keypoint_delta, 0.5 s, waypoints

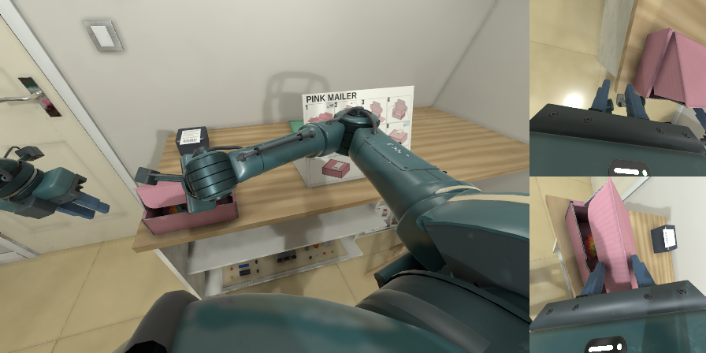R -183 311 306, -51 67 54, -17 -70 70, 47. L -396 335 254, 21 94 26, 94 -27 23, 28. Base. Head -25 42. Camera 1242, 0 67 74, 100 0 0

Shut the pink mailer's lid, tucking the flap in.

R504532485494484523498482508 L500499501 B500500500
